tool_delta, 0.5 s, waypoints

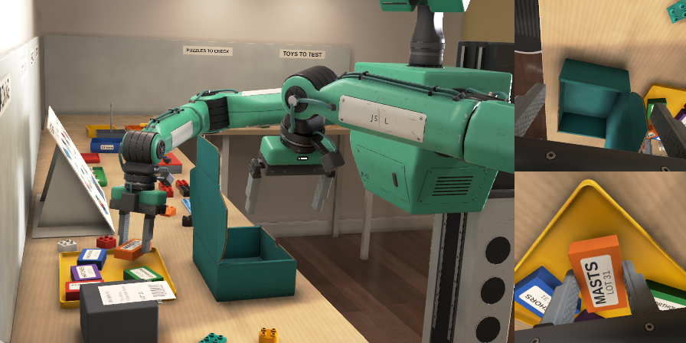R -242 450 1306, -6 99 -16, 94 0 -35, 44. L 58 277 1043, -13 93 34, -94 -1 -33, 110. Base. Camera 495, 1 21 98, 100 -4 0

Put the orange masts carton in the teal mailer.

R612483430504500523495 L499500500500500500500 B500500500
